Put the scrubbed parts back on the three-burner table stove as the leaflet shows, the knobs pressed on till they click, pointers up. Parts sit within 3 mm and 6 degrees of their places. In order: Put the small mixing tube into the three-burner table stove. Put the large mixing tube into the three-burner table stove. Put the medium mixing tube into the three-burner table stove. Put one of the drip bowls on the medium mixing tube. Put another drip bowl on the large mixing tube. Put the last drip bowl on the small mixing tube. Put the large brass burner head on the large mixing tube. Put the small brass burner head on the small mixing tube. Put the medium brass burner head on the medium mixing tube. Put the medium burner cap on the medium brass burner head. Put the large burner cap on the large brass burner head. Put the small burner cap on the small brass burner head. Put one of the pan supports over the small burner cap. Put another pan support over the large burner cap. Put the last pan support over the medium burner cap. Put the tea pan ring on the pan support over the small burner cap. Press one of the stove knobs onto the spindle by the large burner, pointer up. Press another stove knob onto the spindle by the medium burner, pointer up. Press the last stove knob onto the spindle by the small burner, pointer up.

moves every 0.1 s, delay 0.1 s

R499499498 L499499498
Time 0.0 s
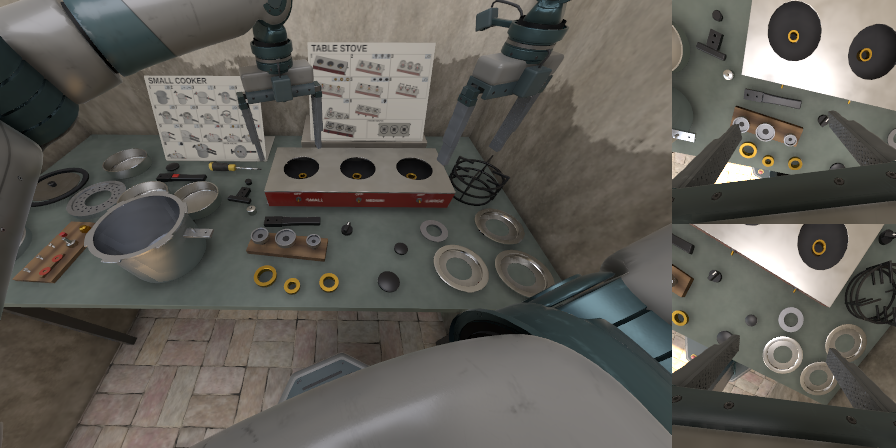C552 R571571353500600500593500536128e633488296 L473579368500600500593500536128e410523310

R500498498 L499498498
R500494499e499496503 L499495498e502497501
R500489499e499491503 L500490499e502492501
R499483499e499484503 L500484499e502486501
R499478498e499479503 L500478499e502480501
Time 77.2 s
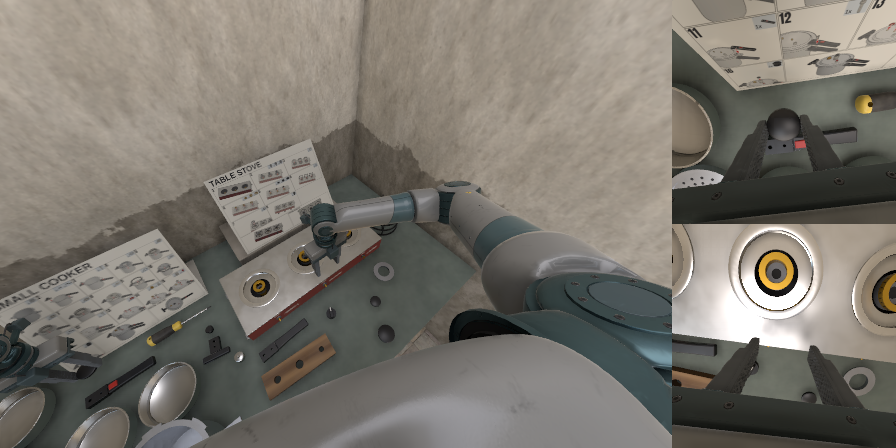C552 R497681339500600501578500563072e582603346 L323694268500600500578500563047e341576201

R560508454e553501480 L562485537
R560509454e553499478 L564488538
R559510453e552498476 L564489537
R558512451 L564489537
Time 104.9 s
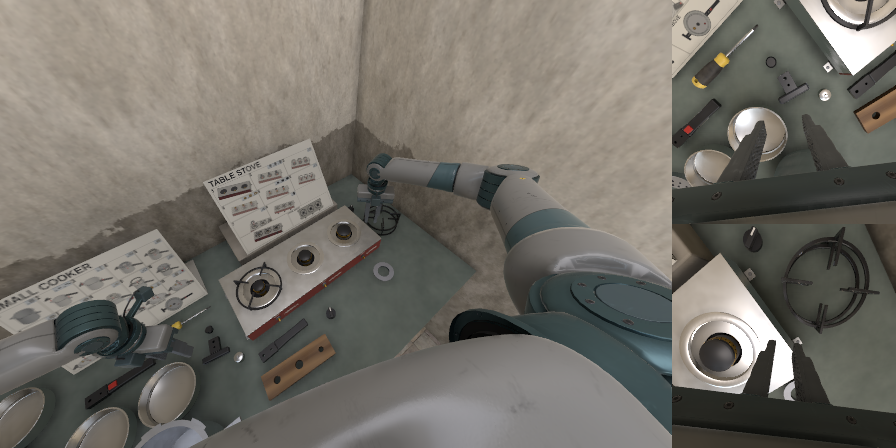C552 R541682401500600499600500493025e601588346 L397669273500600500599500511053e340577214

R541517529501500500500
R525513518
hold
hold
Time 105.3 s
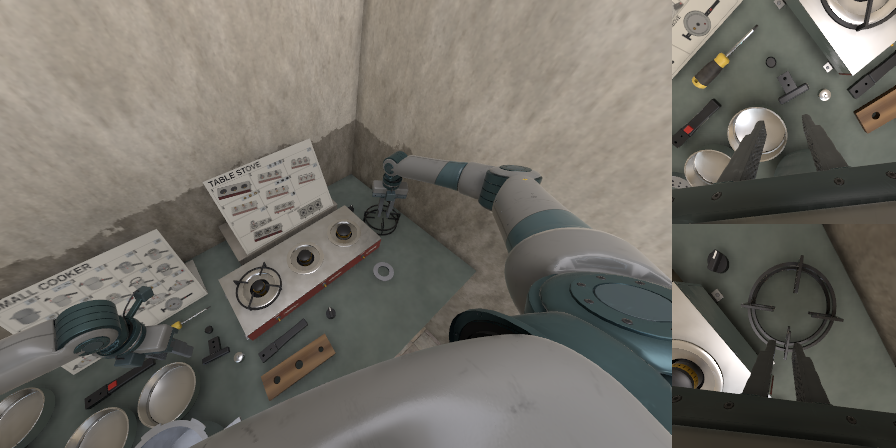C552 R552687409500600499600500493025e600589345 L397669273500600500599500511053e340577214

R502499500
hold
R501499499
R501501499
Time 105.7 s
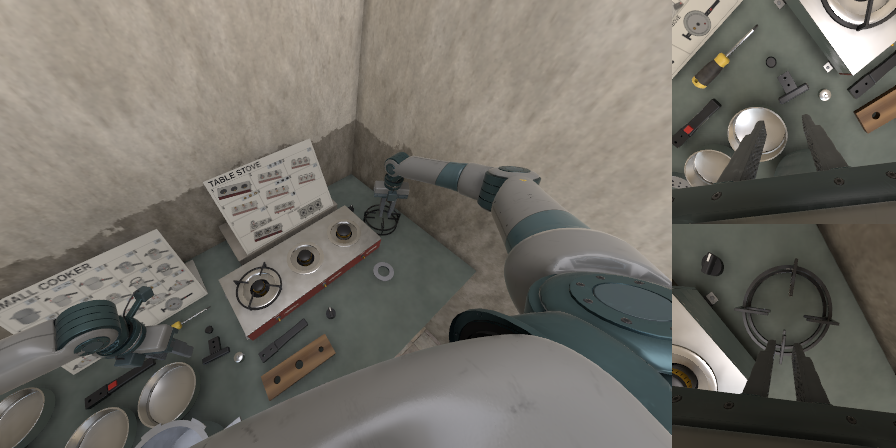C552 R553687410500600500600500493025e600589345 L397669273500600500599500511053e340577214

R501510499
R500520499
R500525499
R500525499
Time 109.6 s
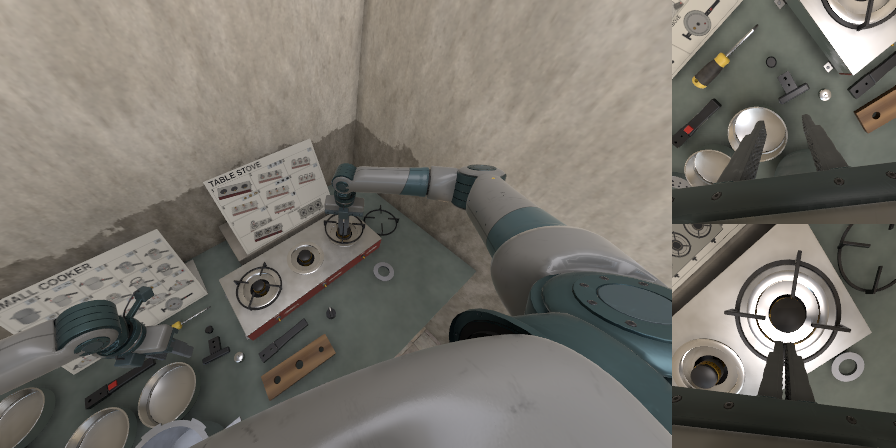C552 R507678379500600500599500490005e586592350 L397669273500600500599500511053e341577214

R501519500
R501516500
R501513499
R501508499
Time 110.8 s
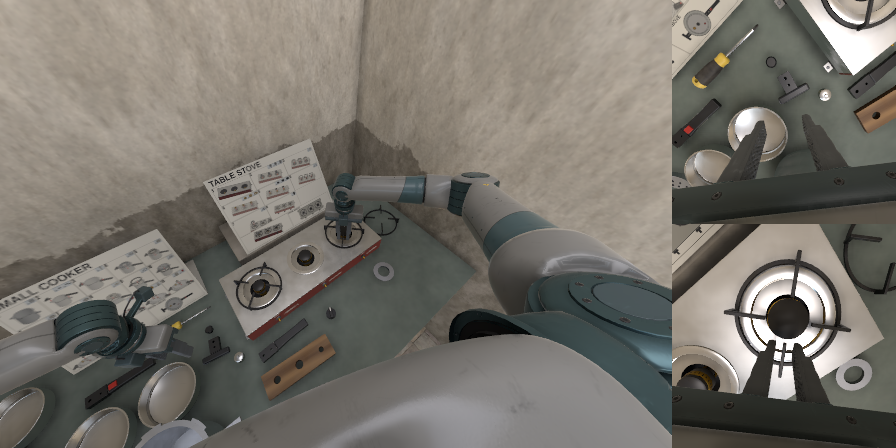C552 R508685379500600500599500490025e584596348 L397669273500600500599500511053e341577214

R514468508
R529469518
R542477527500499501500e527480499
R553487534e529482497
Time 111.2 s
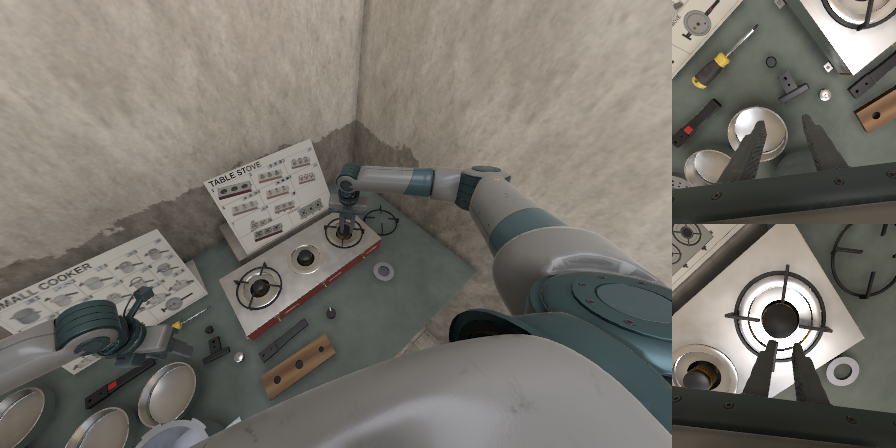C552 R514676383500600501599500490025e591590349 L397669273500600500599500511053e341577214

R558494537500498500500e527485495
R559503538e523490494
R559510538
R556521536500499500500
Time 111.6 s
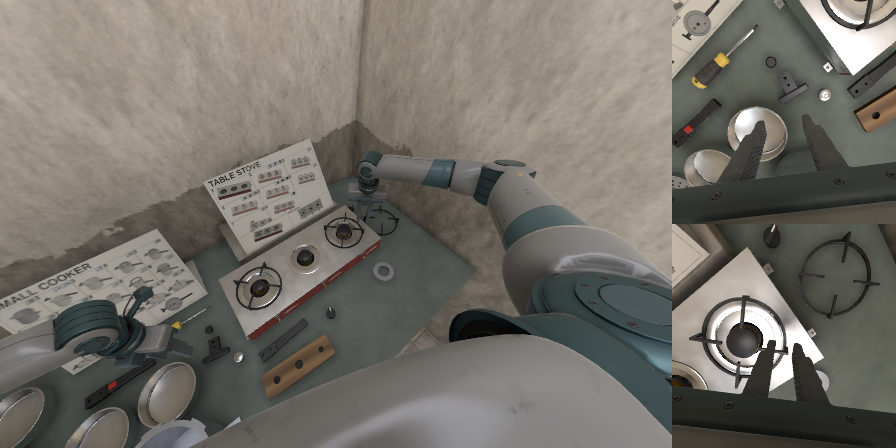C552 R531675395500600500600500491025e599586347 L397669273500600500599500511053e340577214

R552530533
R548539530500499500500
R544544528501499500500
R535543522
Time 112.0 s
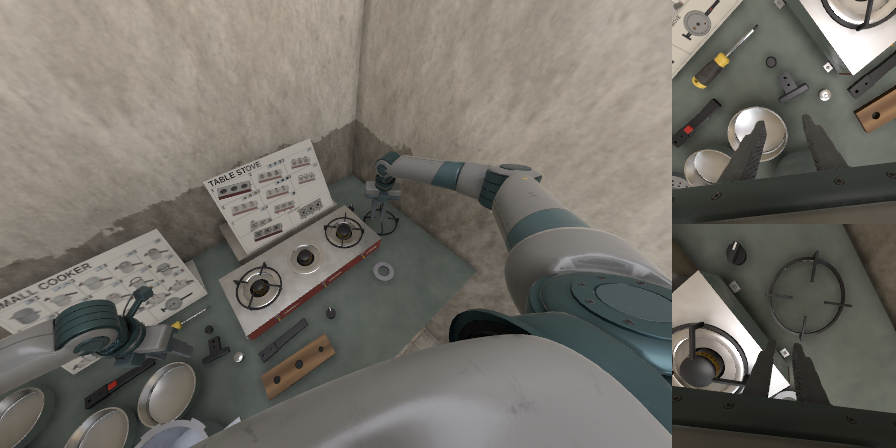C552 R547686406500600499600500493025e599589345 L397668273500600500599500511053e340577214

R526538516
R515525509
hold
hold
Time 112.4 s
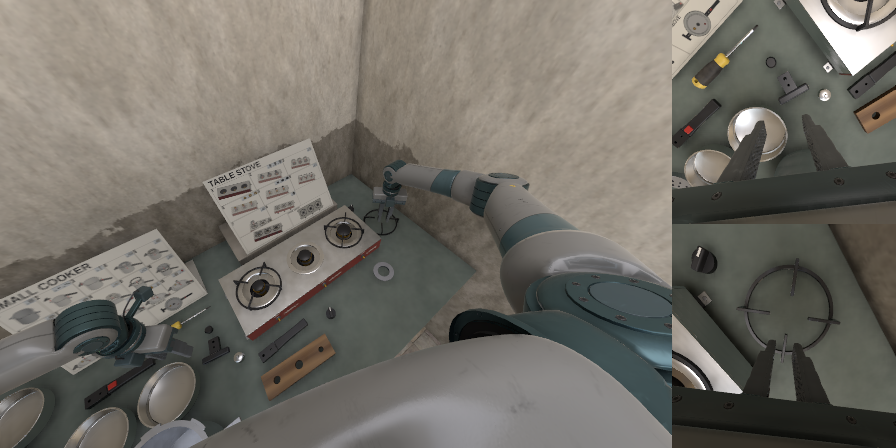C552 R553696410499600500600501493025e597594345 L397668273500600500599500511053e340577214

hold
hold
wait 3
R499499499
hold
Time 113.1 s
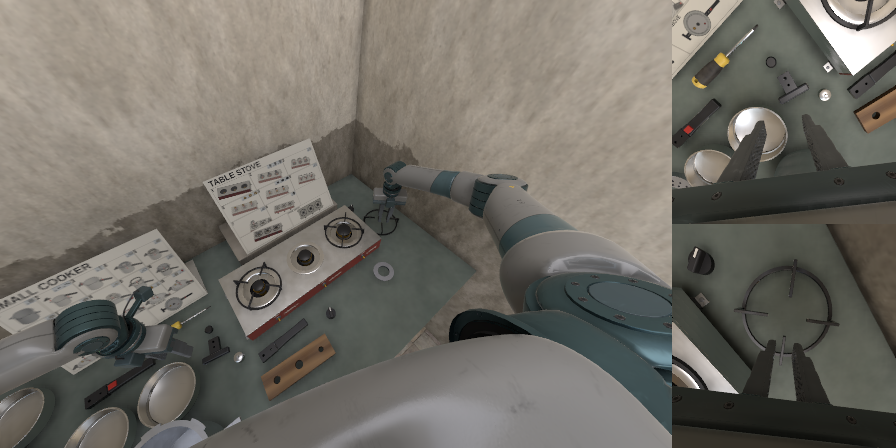C552 R553696410500600500600500493025e597594345 L397668273500600500599500511053e340577214

hold
hold
R500509498500499500500
R500519498
R500526498
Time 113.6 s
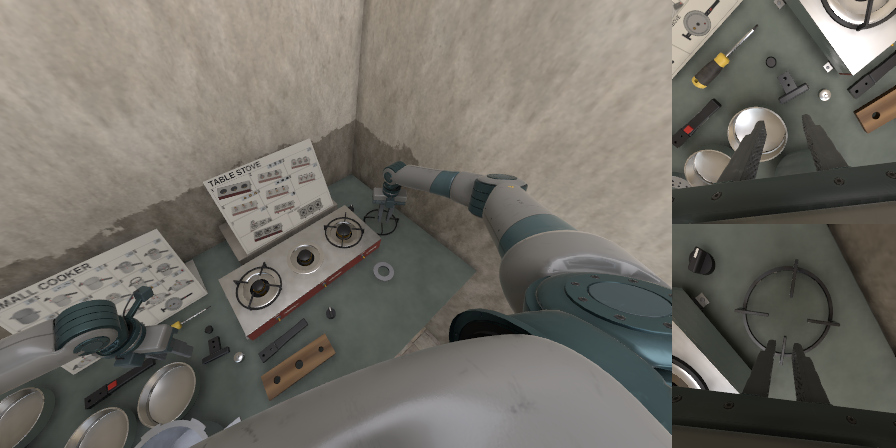C552 R553698410500600500600500493025e595595345 L397668273500600500599500511053e340577214

R500525499e482512501
R501518499
R500511499
hold
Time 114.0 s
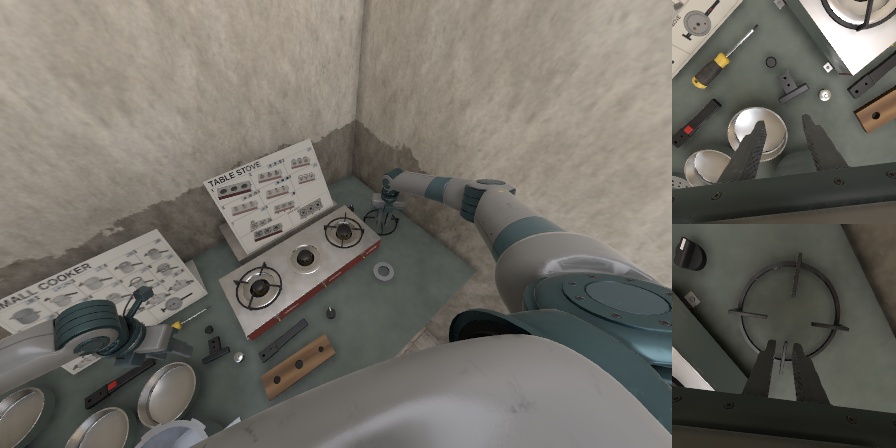C552 R553705410500600500600500494025e592599344 L397669273500600500599500511053e340577214

hold
hold
R500500499500500500475
hold
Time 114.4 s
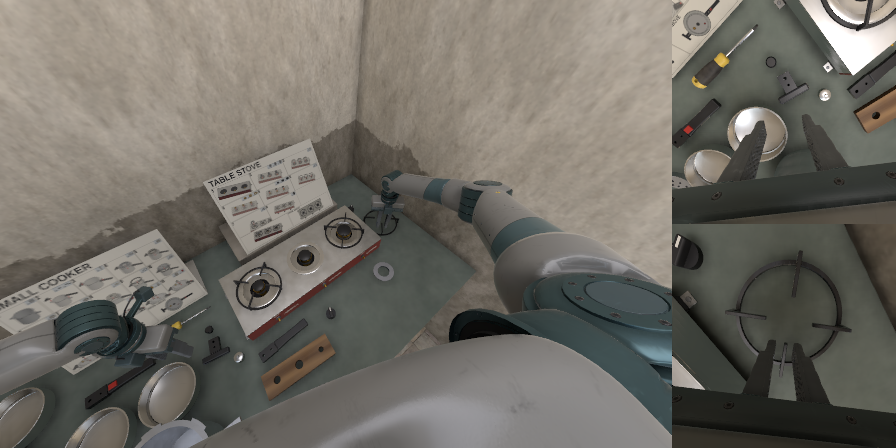C552 R553706410500600500600500494025e591599344 L397669273500600500599500511053e340577214

hold
hold
R501496499
R500483499
R500466498
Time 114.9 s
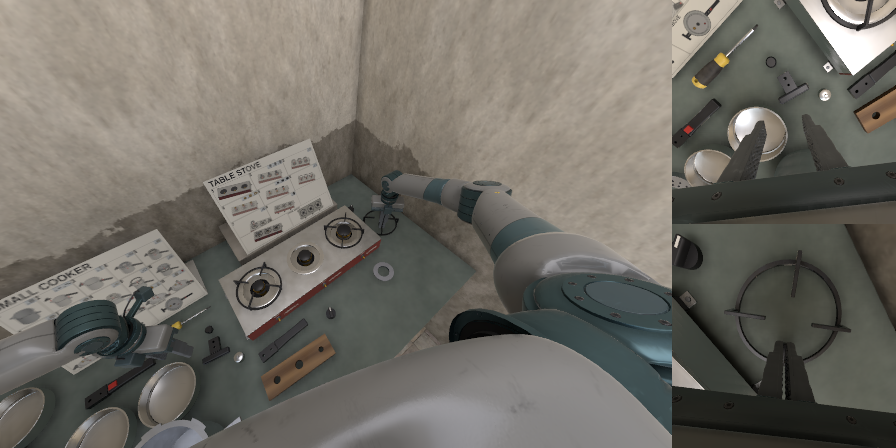C552 R553706410500600500600500494005e592599344 L397669273500600500599500511053e340577214

R497446497
R495433494
R487428489e523466505
R479429483500501500500
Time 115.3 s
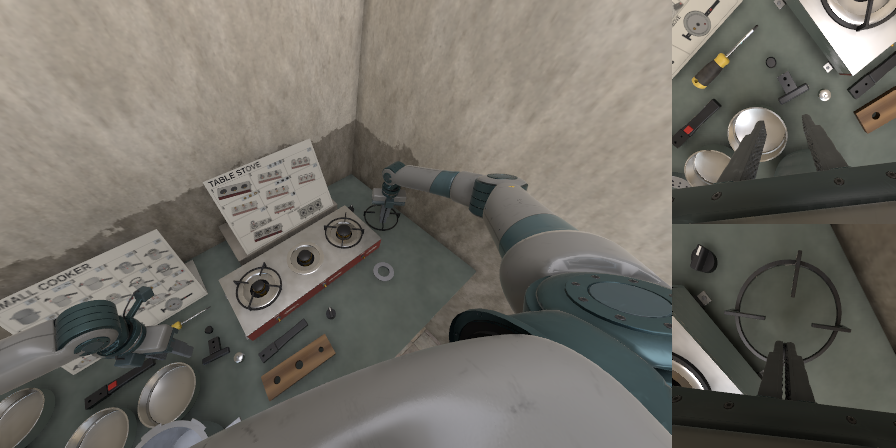C552 R552691409500600500600500494005e600590345 L397669273500600500599500511053e340577213

R468437475
R459449468
R450465462
R444479457
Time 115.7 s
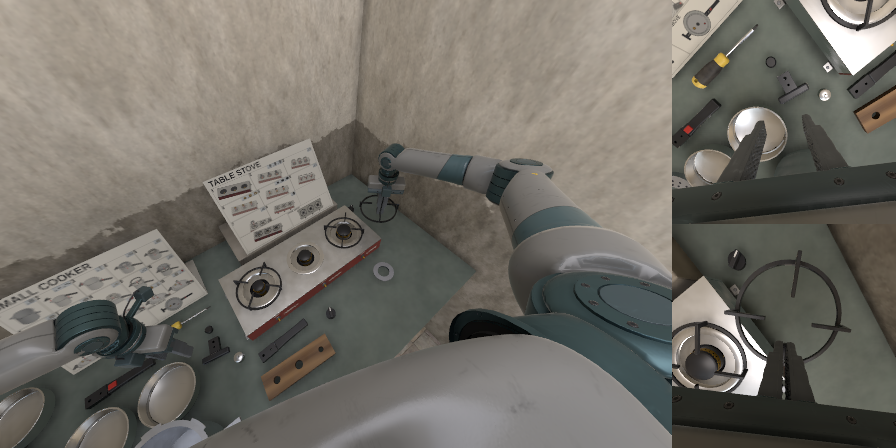C552 R542673402500600501600500493005e603583346 L397669273500600500599500511053e340577214

R440489455499501500500e477506509
R438495453e472508510
R437497453e468511510
R438498453e465512510
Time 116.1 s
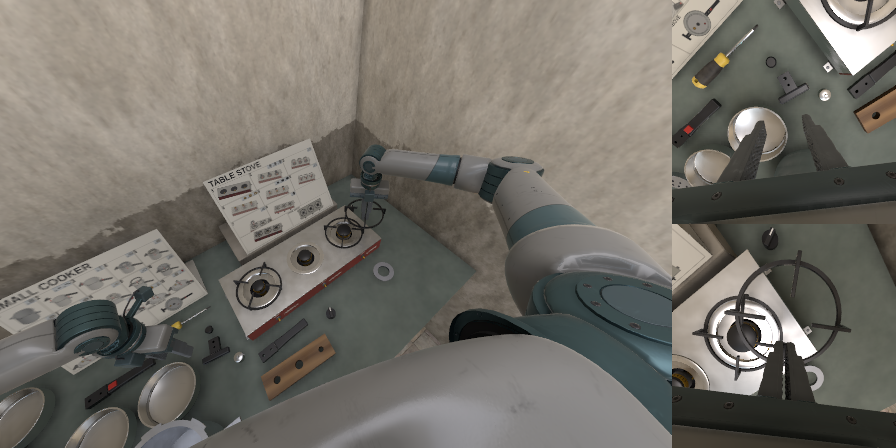C552 R526669390500600500600500492005e598585348 L397669273500600500599500511053e340577214

R438498453500501501500e461515509
R438499453e458514509
R438499453e454515508
R438499453e450515507
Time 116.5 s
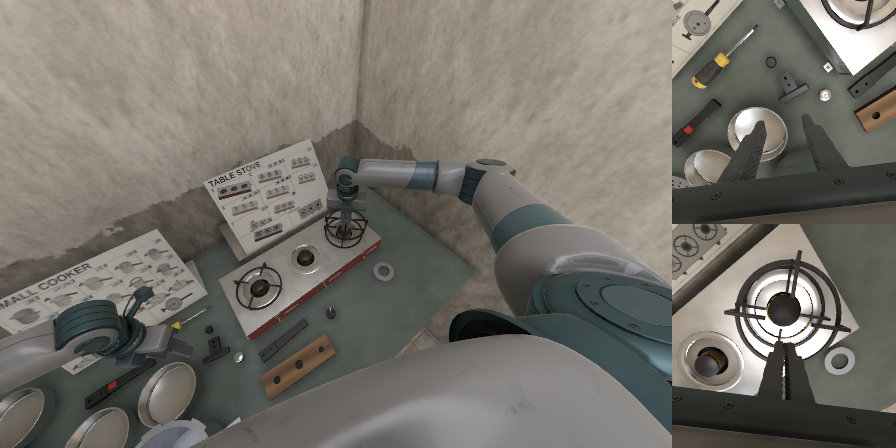C552 R504669374500600500600500491005e584590351 L397669273500600500599500511053e341577214

R438498453e447515506
R438499453e444515504
R439501453e442516501
R442506456501501501500e443517497
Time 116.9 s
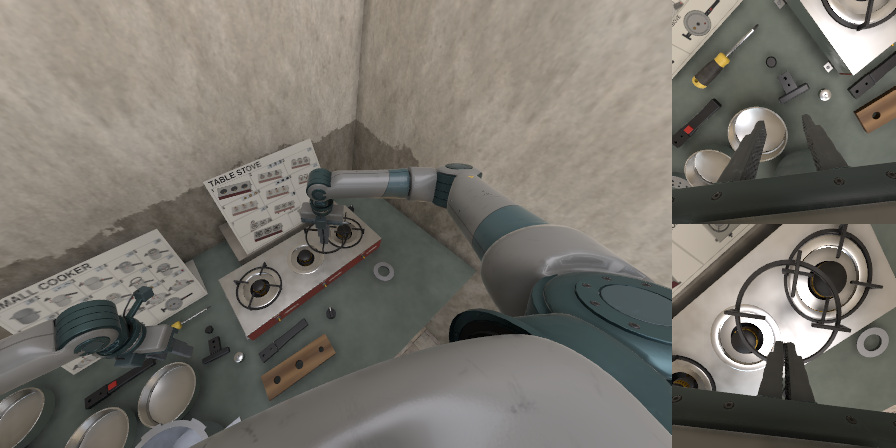C552 R485669359500600500600500491005e567594353 L397669273500600500599500511053e341577214

R454515464 L501499499
R468522474
R482519485
hold
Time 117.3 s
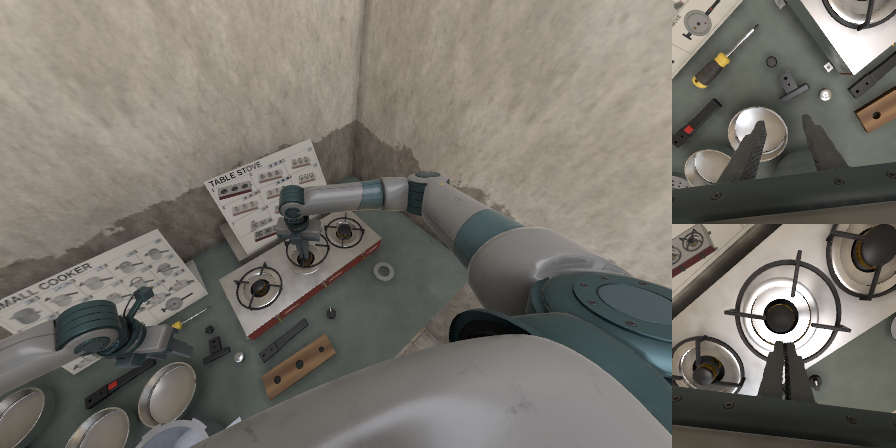C552 R471675349500600500599500490005e556600351 L397669273500600500599500511053e341577214

hold
hold
hold
hold
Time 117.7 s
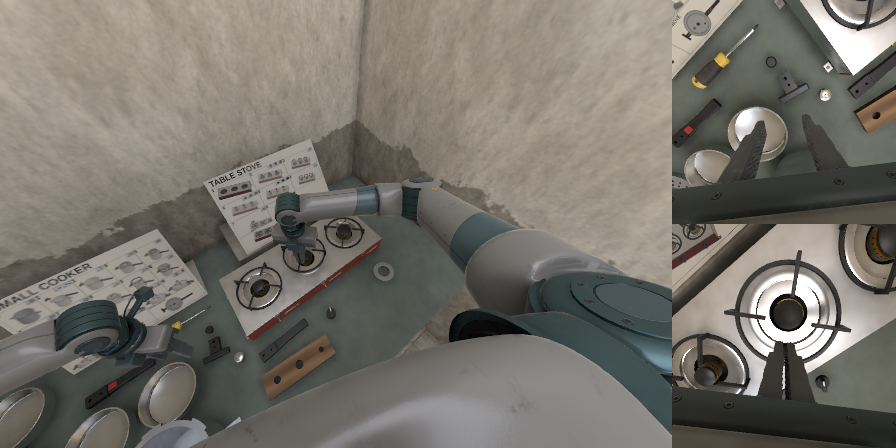C552 R469677348500600500599500490005e555601350 L397669273500600500599500511053e341577214

hold
hold
R503499500
hold
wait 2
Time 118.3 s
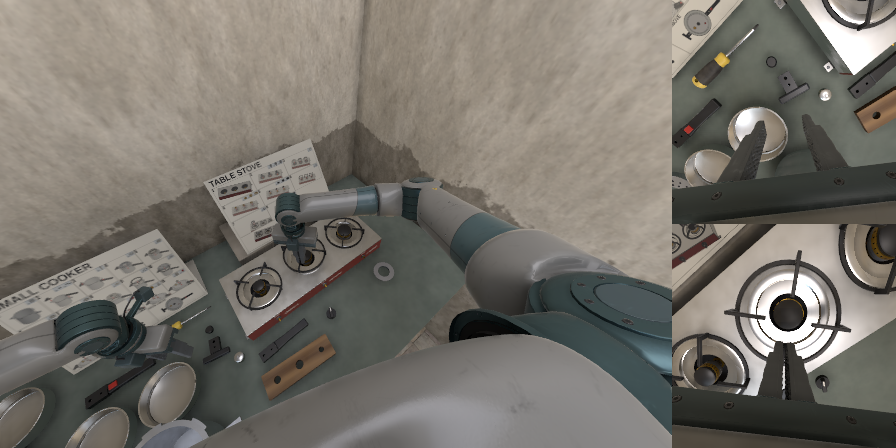C552 R470677348500600500599500490005e555601350 L397669273500600500599500511053e341577214

hold
R502506500500500499500
R502514500
R502518500
R501518500
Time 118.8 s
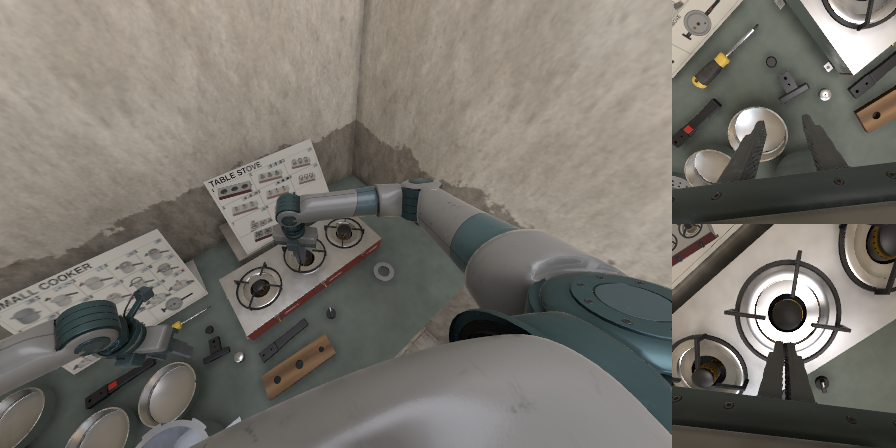C552 R470679348501600500599499490005e554603349 L397669273500600500599500511053e341577214

R501515501
R501513500
hold
R501504499500500500520
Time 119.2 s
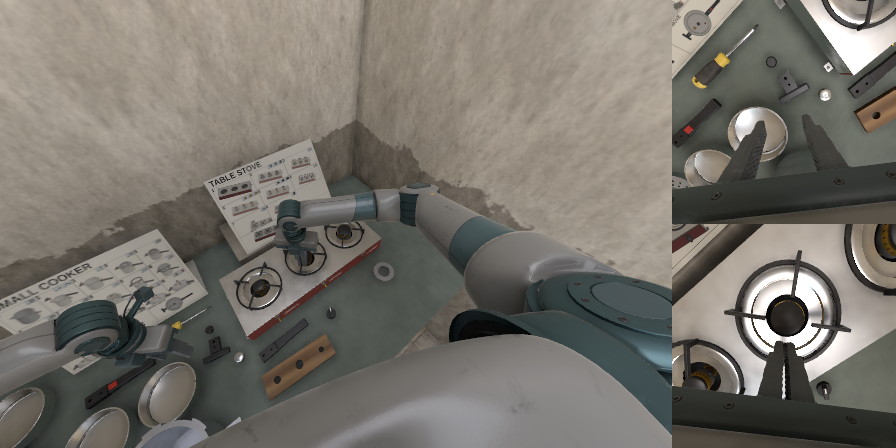C552 R470685348501600500599499490005e554605348 L397669273500600500599500511053e341577214

hold
R501501500500500500500
R501500500
R501498499
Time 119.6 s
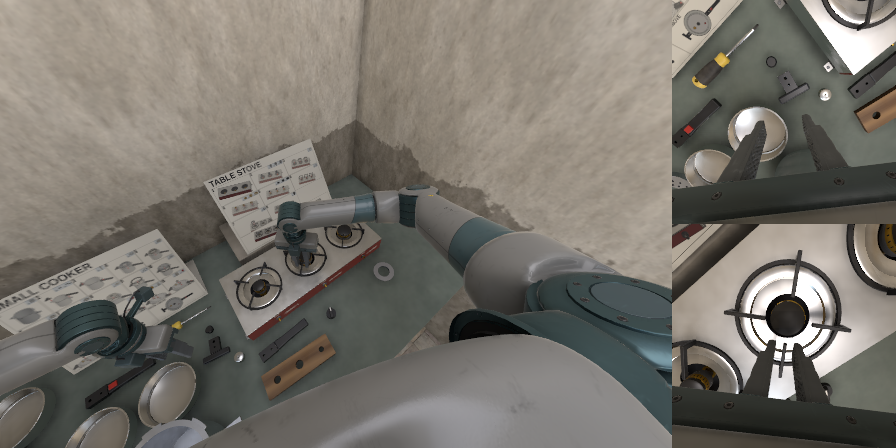C552 R470685348501600500599499490025e554605348 L397669273500600500599500511053e341577214

R502492499
R504483499
R514472501500499500500e513485509
R527466501500497500500e526480511
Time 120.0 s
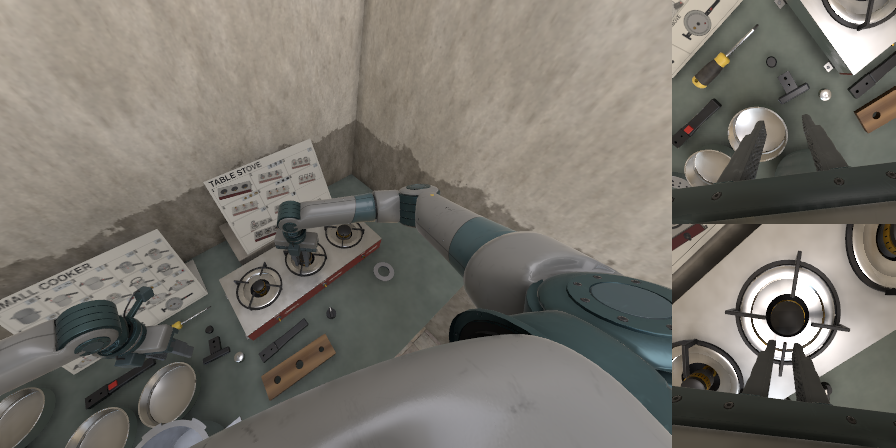C552 R470683348501600500599499490025e555604349 L397669273500600500599500511053e341577214

R546471503500493500500e544479509
R561480504500488500540e558480505
R572490504500483500540e567482499
R576495504499481500540e571481495
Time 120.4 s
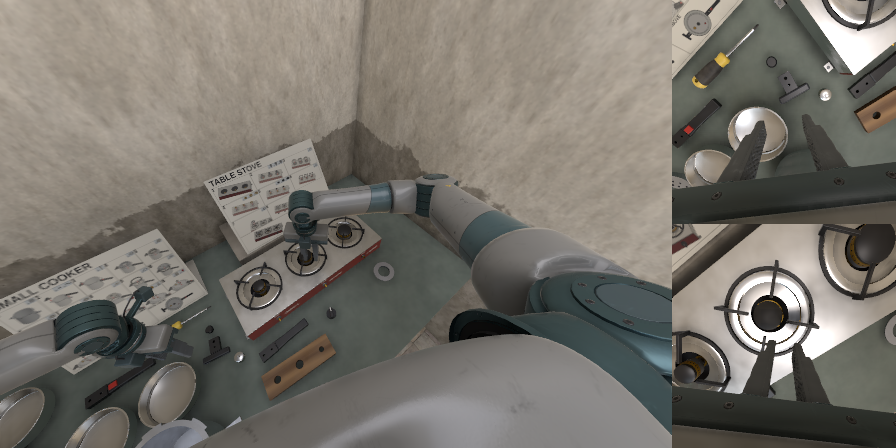C552 R484675349500600501600500498045e572597351 L397669273500600500599500511053e341577214

R577498504499479500538e571480491
R577499504499479500500
R577501504500479499500
R577503504500479499500
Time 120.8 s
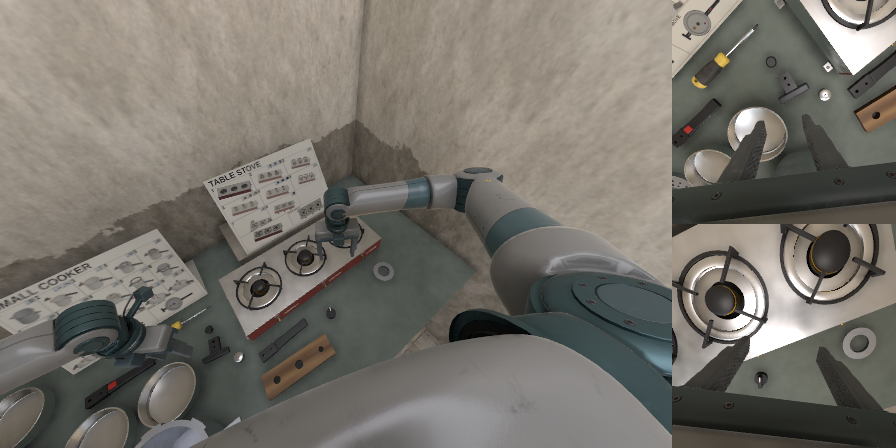C552 R507674351500600500598500520099e594591348 L397669273500600500599500511053e341577214

R577509504500479499500
R575516504500479500500
R571526504500479500500e551485473
R566535503500479500500
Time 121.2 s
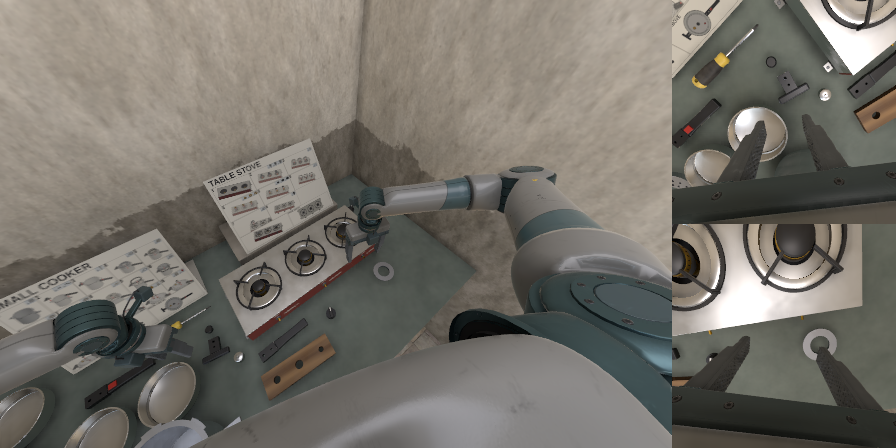C552 R530677353500600500591500542099e613585339 L397668273500600500599500511053e340577214

R555547503500481500500
R543556502500483499500
R528556501500488499500
R516549500
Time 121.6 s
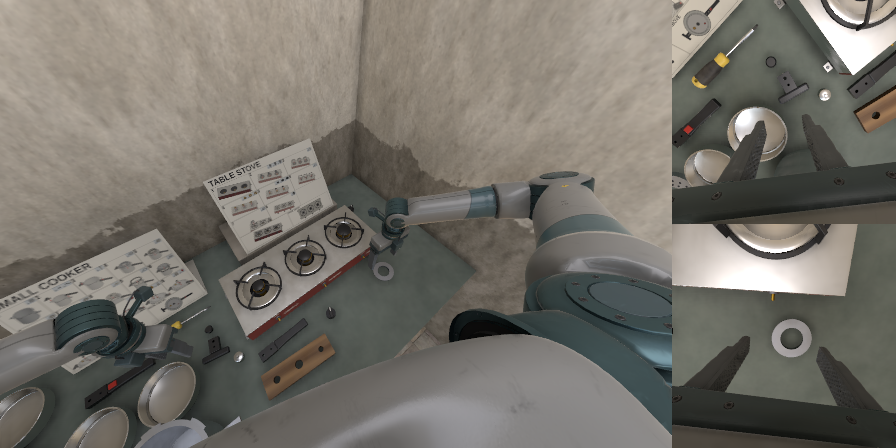C552 R547692355500600500580500560099e620587334 L397668273500600500599500511053e340577214

R507533499
R503517499501499500500
hold
hold
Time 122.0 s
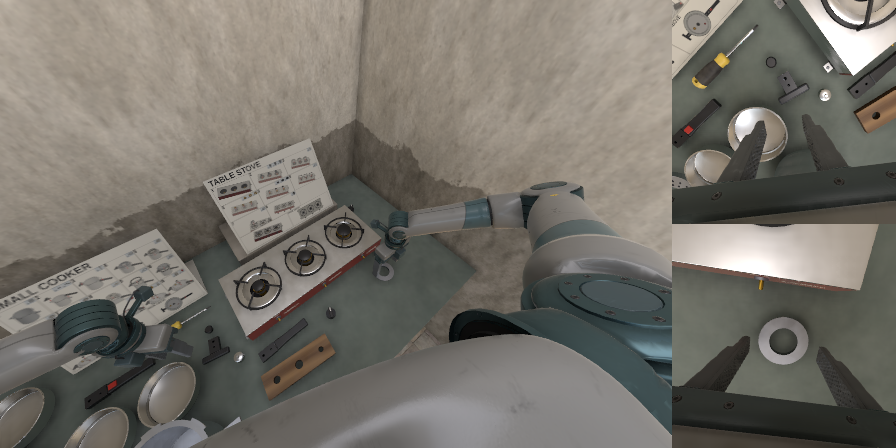C552 R550702354501600500578500563098e619590333 L397668273500600500599500511053e340577214

hold
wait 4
R499499499
hold
hold
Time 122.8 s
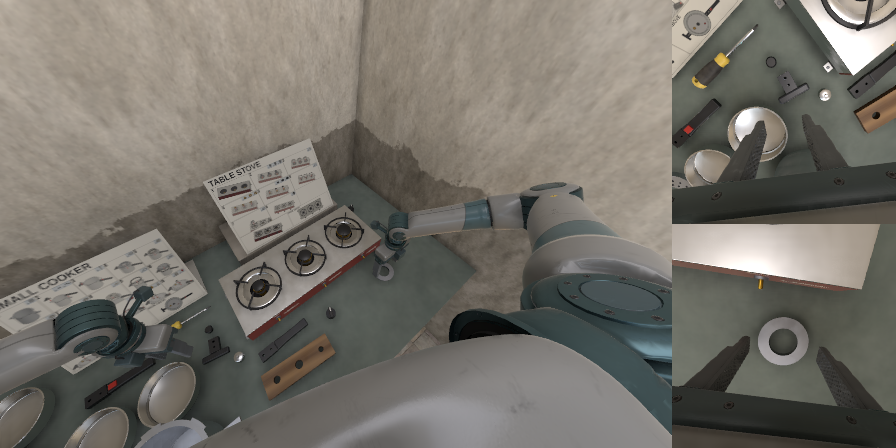C552 R549703355501600500578499563098e618591333 L397668273500600500599500511053e340577214

R500509499
R500518499
R500524499e490511502
R500523499e490510502
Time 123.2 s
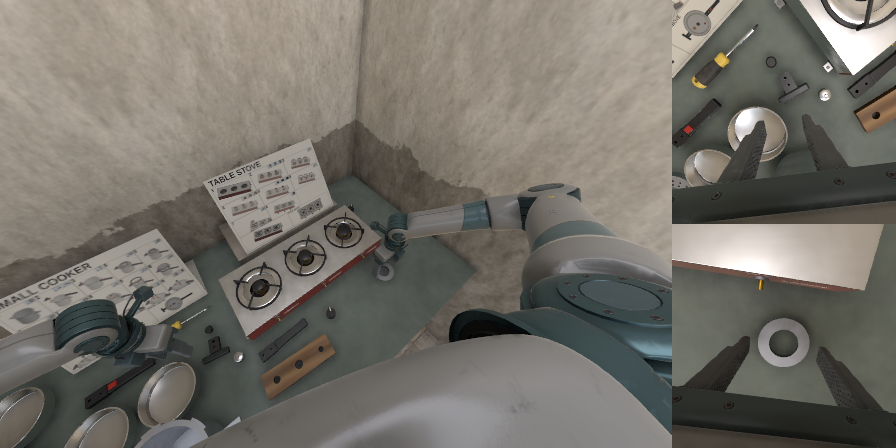C552 R549706355500600500578500563098e617593333 L397668273500600500599500511053e340577214

R501517499
R501511498
hold
R500502499
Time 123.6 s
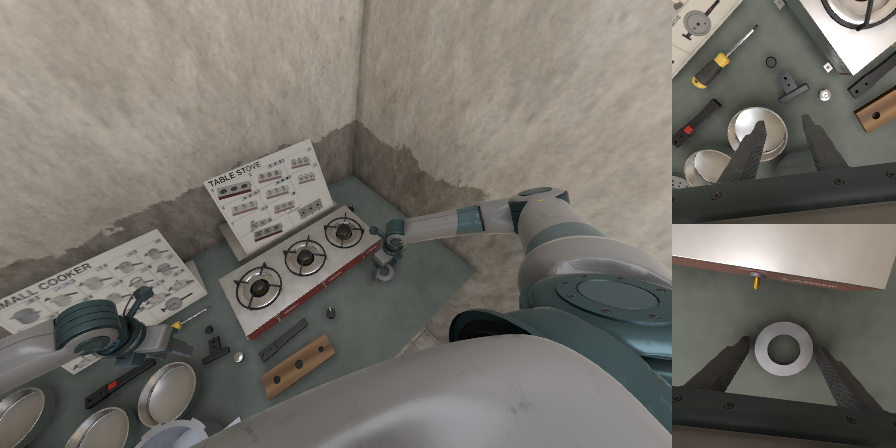C552 R549711354501600500578500563098e615595333 L397669273500600500599500511053e340577214

hold
hold
R500499500500500501460
R501499499500500501460
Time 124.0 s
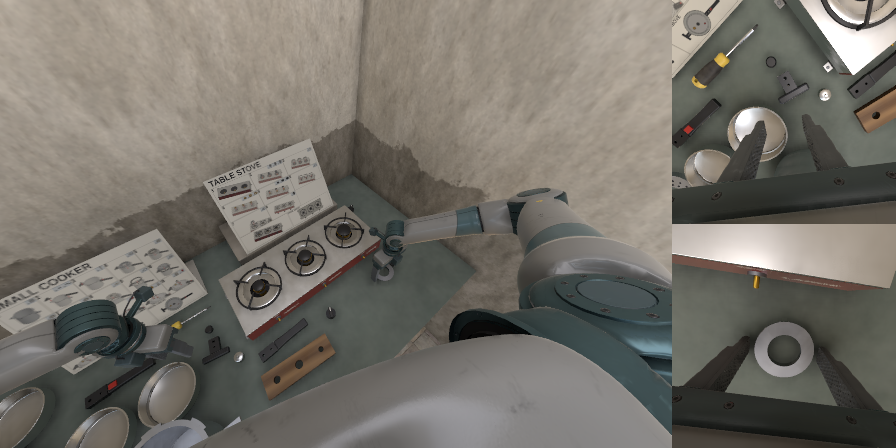C552 R549712355501600500578499563098e615595333 L397669273500600500599500511053e340577214

R501499499500500500460
R501499499500500500490
R500497499500500500490
R500484499500500500490
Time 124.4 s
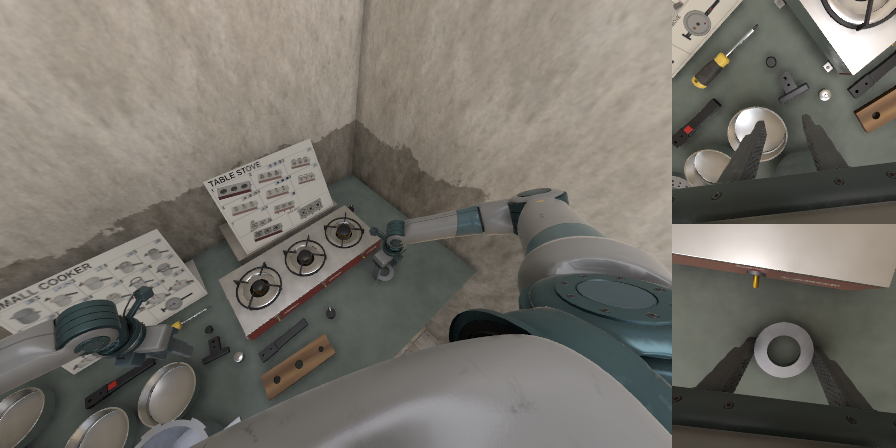C552 R549712354500600500578500563083e615595333 L397669273500600500599500511053e340577214

R499468499
R493451498
R486441496
R472441492
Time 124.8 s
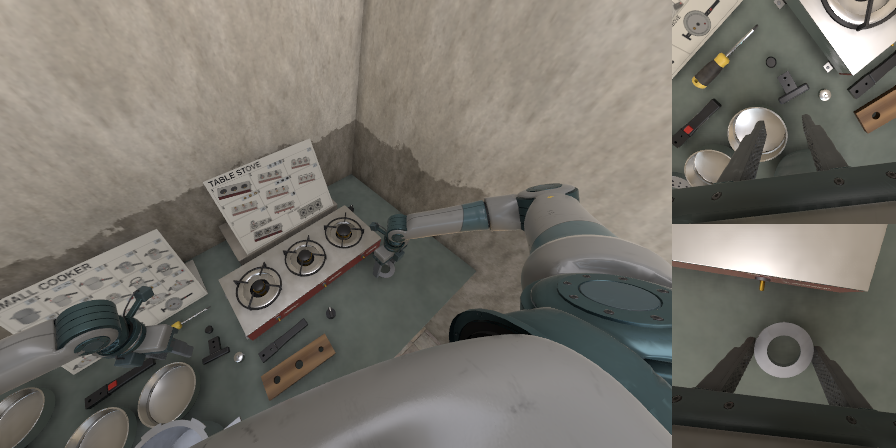C552 R548700354500600500578500563083e618590333 L397669273500600500599500511053e340577214

R458446490e483488519
R447455487
R440462486
R436469485
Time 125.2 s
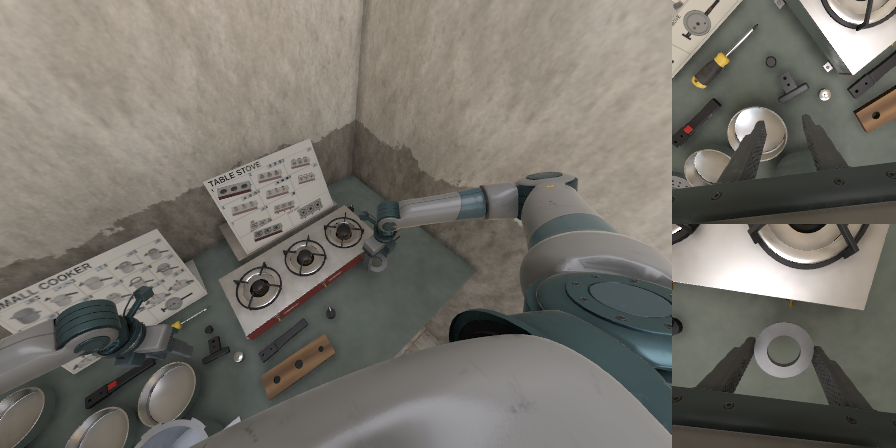C552 R533685351500600500578500563083e612587339 L397669273500600500599500511053e340577214

R433473484
R432477484e441510526
R431480484
R430484483
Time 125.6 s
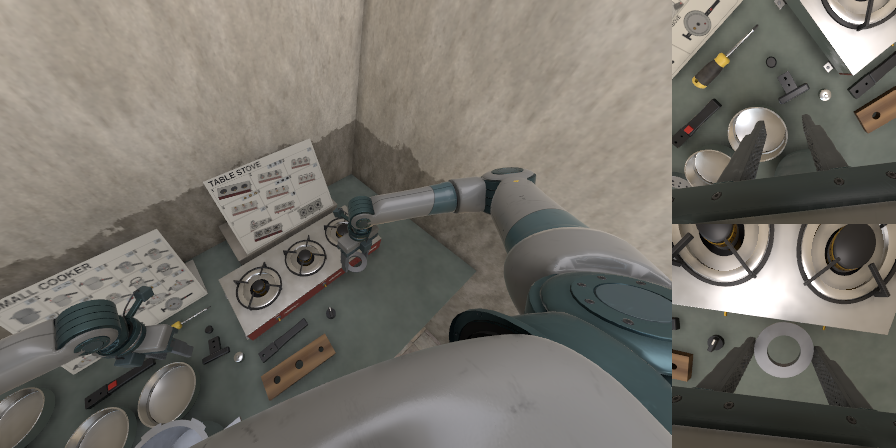C552 R515678347500600500578500563083e600590345 L397669273500600500599500511053e340577214

R429488483
R428492483
R428495483e427512510
R429497483e427510506
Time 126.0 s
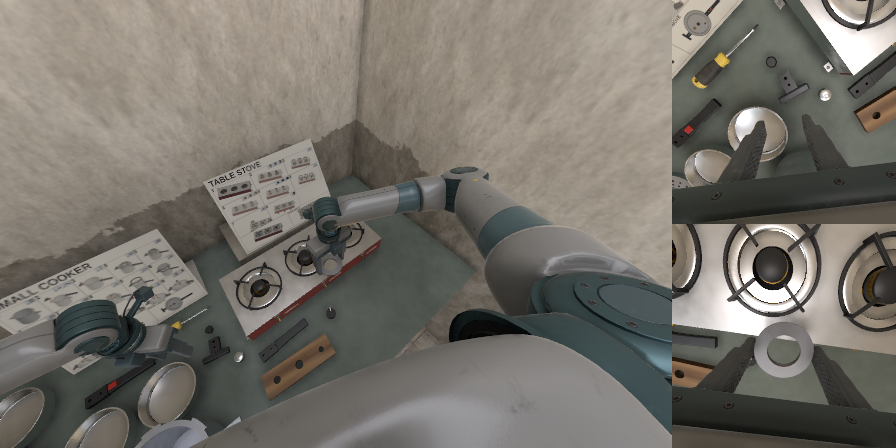C552 R490675341501600500578500563083e573595352 L397669273500600500599500511053e341577214

R429498483e427509502
R429498483e427508498
R429498483e427507495
R429498483e428506491
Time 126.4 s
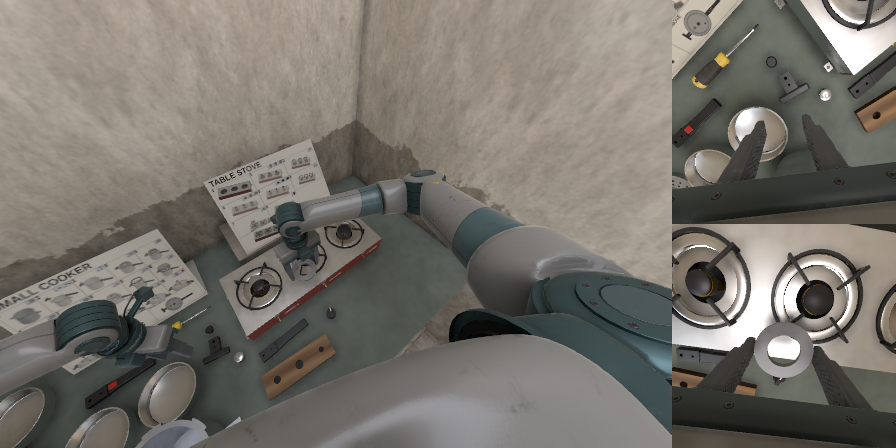C552 R468675336501600500578499563083e550598352 L397669273500600500599500511053e341577214

R429498483e428504488
R429499483e429502484
R431500484
R441504486
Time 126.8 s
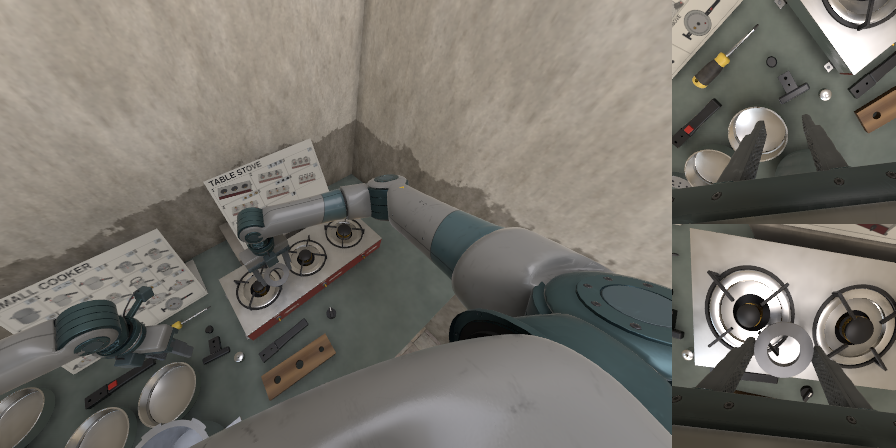C552 R446675331501600500578499563083e528599347 L397669273500600500599500511053e341577214

R454507488
R472506492
R486503496
hold
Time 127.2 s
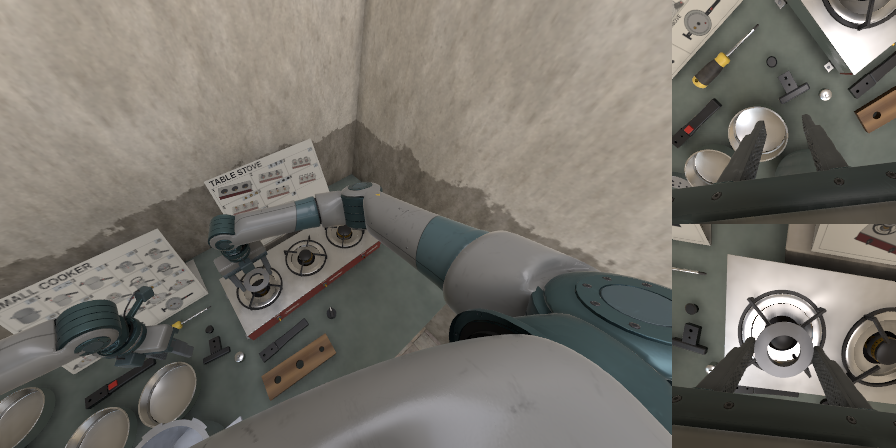C552 R434677328501600500578499563083e517600342 L398669273500600500599500511053e342577214

hold
R501499499
hold
R501499499
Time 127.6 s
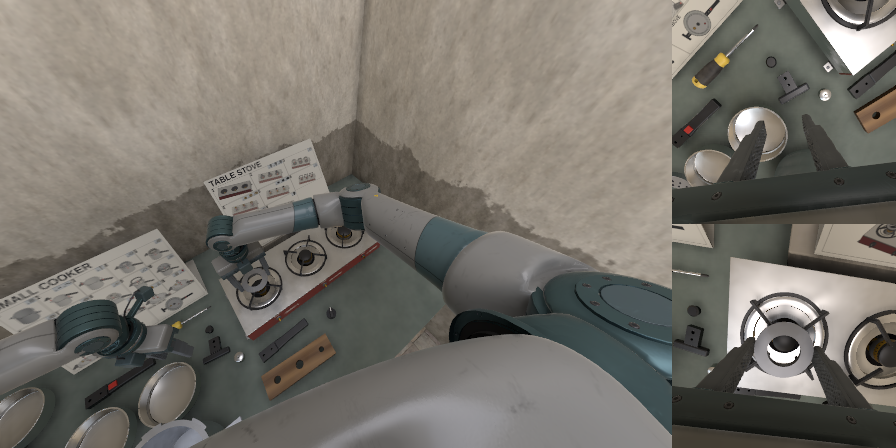C552 R433677328500600500578500563083e517600342 L397669273500600500599500511053e341577214

hold
hold
R503499500
hold
hold
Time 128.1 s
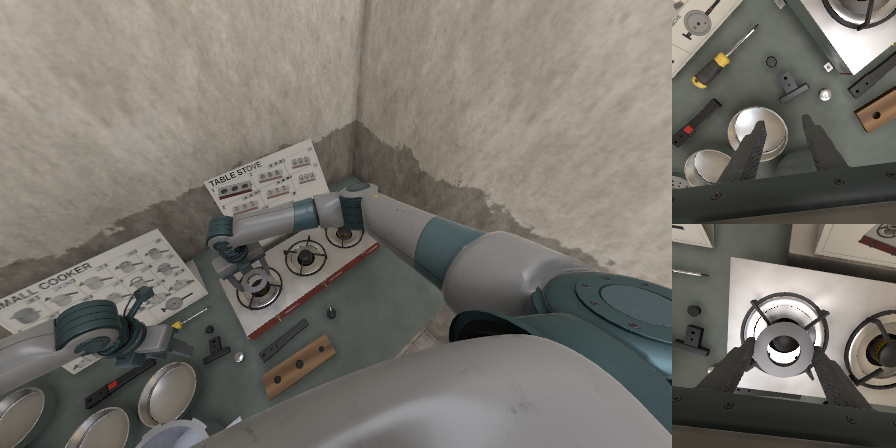C552 R433677328500600500578500563083e517600342 L397669273500600500599500511053e341577214

hold
hold
R501507500
R500514500
R501518500
